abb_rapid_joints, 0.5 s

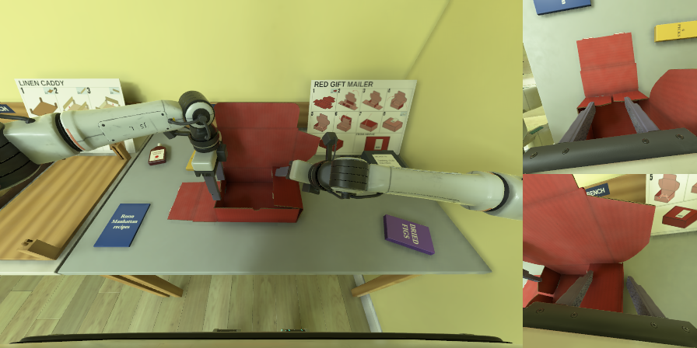R joints 73 45 -90 120 -146 63 -84, 529 -98 96, 64 25 -73, -2 -94 -34, 79. L joints 87 31 -92 91 -93 86 -30, 491 135 89, 0 0 -100, 100 -1 0, 69. Torso joints 360. Base. Head 0 48. Camera 147 0 528, 67 0 -74, 0 -100 0
T_ROB_R: MoveAbsJ [72.7,45.1,-90.4,120.0,-145.8,62.7,-84.5], vmax, fine, tool0;
T_ROB_R: g_MoveTo 79.3;
T_ROB_L: MoveAbsJ [86.7,31.1,-92.2,90.7,-92.7,86.3,-30.5], vmax, fine, tool0;
T_ROB_L: g_MoveTo 69.5;
Set_torso [360.0];
Set_base [0.0,0.0,0.0];
Set_head [0.0,48.0];

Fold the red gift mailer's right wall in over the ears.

T_ROB_R: MoveAbsJ [68.0,34.8,-97.8,115.5,-162.9,75.8,-81.8], vmax, fine, tool0;
T_ROB_R: g_MoveTo 38.4;
T_ROB_L: MoveAbsJ [86.0,30.9,-92.7,90.3,-93.3,85.5,-30.7], vmax, fine, tool0;
T_ROB_L: g_MoveTo 69.6;
Set_base [-0.1,-0.1,0.0];
Set_head [-0.1,48.0];
